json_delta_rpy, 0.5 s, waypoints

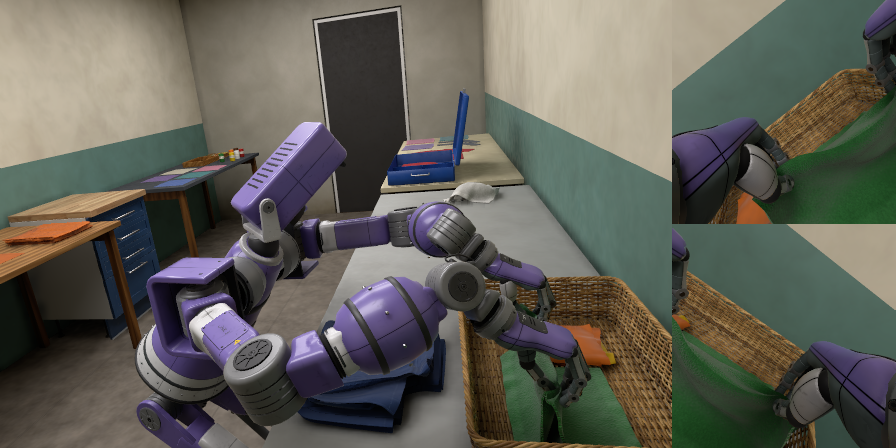R 711 -217 142, 17 3 -99, 98 12 17, 3, tips 17 42 123, 22 61 125, 4 59 125, -12 55 122. L 683 -22 144, 18 2 -98, -98 -6 -18, 1, tips 16 -43 123, 22 -59 125, 4 -58 125, -12 -53 121. Base. Camera 667 -876 608, -36 89 -28, 93 34 -12

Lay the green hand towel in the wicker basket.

{"right": {"position": {"x": 27.4, "y": 5.1, "z": -21.6}, "rotation": {"roll": 0.0, "pitch": -0.1, "yaw": 0.0}, "grip": 0.00, "thumb": {"thumb_x": -0.1, "thumb_y": 14.6, "thumb_z": -6.2}, "index": {"index_x": -1.0, "index_y": -12.2, "index_z": -4.3}, "middle": {"middle_x": 0.3, "middle_y": -5.1, "middle_z": -2.2}, "ring": {"ring_x": 0.0, "ring_y": 0.3, "ring_z": 0.0}}, "left": {"position": {"x": 28.1, "y": 4.0, "z": -22.0}, "grip": 0.00, "thumb": {"thumb_x": 1.0, "thumb_y": -15.9, "thumb_z": -7.0}, "index": {"index_x": -1.4, "index_y": 12.2, "index_z": -4.5}, "middle": {"middle_x": 0.6, "middle_y": 3.8, "middle_z": -1.3}, "ring": {"ring_x": 0.0, "ring_y": 0.1, "ring_z": 0.0}}, "base": {"forward": -0.1, "left": 0.1, "turn_left": 0.0}}
